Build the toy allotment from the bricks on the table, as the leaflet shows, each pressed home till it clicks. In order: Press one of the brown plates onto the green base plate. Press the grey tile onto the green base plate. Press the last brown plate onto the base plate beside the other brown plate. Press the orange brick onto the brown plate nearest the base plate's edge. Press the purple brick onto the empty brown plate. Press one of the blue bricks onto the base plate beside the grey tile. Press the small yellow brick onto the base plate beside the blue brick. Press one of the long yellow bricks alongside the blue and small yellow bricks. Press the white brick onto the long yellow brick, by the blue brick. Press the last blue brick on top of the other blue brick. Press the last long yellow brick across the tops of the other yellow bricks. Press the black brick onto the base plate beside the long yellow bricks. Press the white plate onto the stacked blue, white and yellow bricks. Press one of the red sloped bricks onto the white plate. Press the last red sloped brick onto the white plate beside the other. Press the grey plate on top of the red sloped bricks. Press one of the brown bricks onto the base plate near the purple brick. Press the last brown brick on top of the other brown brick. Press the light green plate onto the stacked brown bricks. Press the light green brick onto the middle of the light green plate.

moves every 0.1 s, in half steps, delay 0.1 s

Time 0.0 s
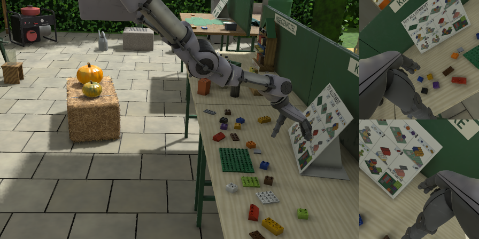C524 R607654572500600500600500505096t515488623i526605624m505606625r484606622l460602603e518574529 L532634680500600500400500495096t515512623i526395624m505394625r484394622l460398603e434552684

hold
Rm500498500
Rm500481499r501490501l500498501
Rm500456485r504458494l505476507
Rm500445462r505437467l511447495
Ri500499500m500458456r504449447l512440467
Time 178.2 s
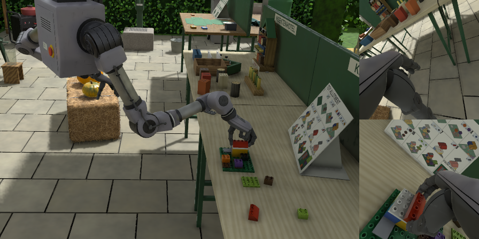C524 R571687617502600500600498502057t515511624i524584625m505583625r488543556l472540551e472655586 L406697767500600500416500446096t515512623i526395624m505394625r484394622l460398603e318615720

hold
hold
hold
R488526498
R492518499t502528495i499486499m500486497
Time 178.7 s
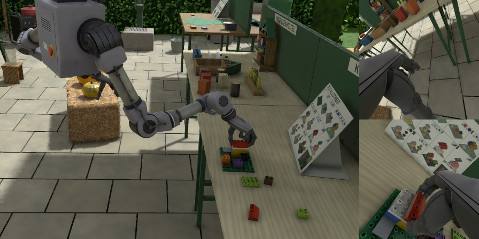C524 R571687617501600500600499503057t515512624i524584625m505583625r488543556l472540551e472655586 L406697767500600500416500446096t515512623i526395624m505394625r484394622l460398603e318615720

R496512499t500510499i500495500m500495499
R498506500t500499500i500501500m500500501
R498502500m500501500
R500500500i500501500
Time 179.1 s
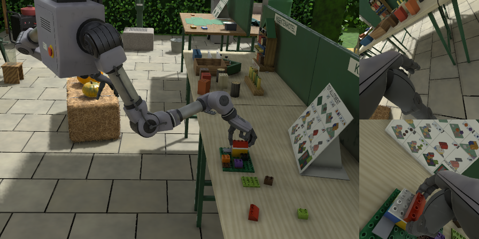C524 R571687617500600500600500503061t515509624i524586625m505585625r488543556l472540551e473654586 L406697767500600500416500446096t515512623i526395624m505394625r484394622l460398603e318615721

R500500500t500499500m500501500
Rt500498500i500503500m500502500
Rt500494500i501506500m500506500r500499503l500499502
Ri500505500m500505500r500498506l500499504
Rt500497500i500501500m500502500r500498508l500499504
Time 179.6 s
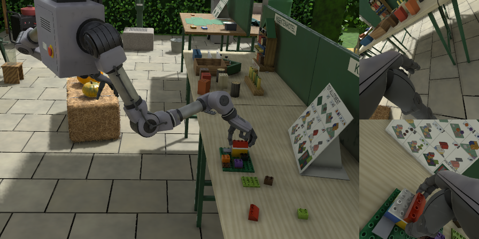C524 R571687618500600500600500503064t515508624i524588625m505587625r488542556l472540551e473654586 L406697767500600500416500446096t515512623i526395624m505394625r484394622l460398603e318615721

R500498500t500501500i500498500m500499500l500499505
R500488500i500497500m500498500r500500504l500499504
R499478496500502500500t500501500i500499500m500499500l500499504
R500472482500510500500r500500502l500499502
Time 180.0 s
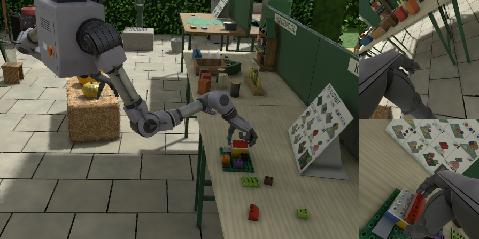C524 R571686617500600500600500503070t515505624i524589625m505590625r489540564l473538557e473654586 L406697767500600500416500446096t515512623i526395624m505394625r484394622l460398603e318615721

R500472466500518500500
R501484445500528500500
R499494432500536500500
R498500422500540500500
